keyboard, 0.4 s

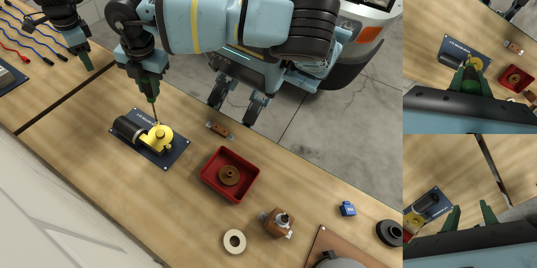R -335 471 548, 0 100 0, -58 0 82, 46. L -123 442 413, 0 100 2, 94 0 -34, 29. Base. Camera 1494, 3 85 53, 100 -3 0

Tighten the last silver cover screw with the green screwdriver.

L> f2 s1 q35 x28
